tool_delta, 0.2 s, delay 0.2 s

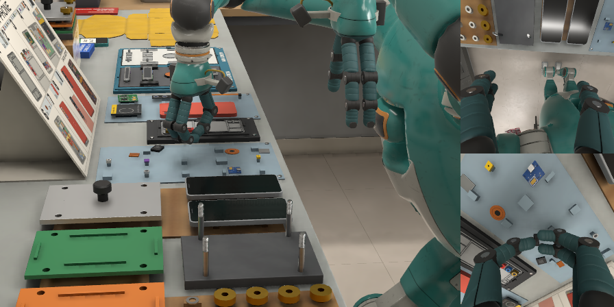R -62 497 1274, 0 100 0, -58 0 -81, 2, tips 0 -11 130, 12 8 131, -12 8 131. L 163 326 1000, 0 100 0, -11 0 99, 126, tips 0 75 145, 12 -74 147, -12 -74 147. Base. Camera 526, 0 38 93, 100 -1 0

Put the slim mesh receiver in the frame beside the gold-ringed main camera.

R428458502501500557498t500504498i500496498m500496498 L500500500 B500500500
